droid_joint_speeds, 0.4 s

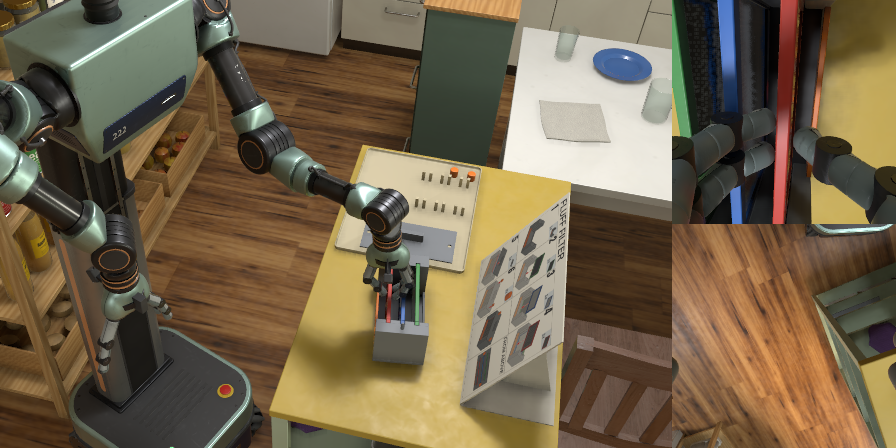R joints -31 139 132 -75 36 138, 370 -326 1142, 0 0 -100, 0 100 0, 126, tips 0 -75 146, 12 74 147, -12 74 147. L joints 35 -10 62 -12 -92 33, 615 167 967, 9 6 -99, -87 -47 -11, 10, tips 0 14 145, 12 -13 146, -12 -13 146. Torso joints 886. Base. Camera 1121 -888 2288, -38 61 -70, 83 55 4

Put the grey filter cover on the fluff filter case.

[0.01, -0.01, 0.01, -0.02, 0.01, 0.02, 0.00, 0.000, 0.000, 0.000, 0.000, 0.000, 0.000, 0.000, 0.000, 0.000, -0.19, 0.14, 0.59, 0.07, -0.45, 0.52, 0.89, 0.000, 0.005, 0.000, 0.000, 0.000, 0.000, 0.000, -0.002, 0.000, 0.000, 0.000, 0.000, 0.000]
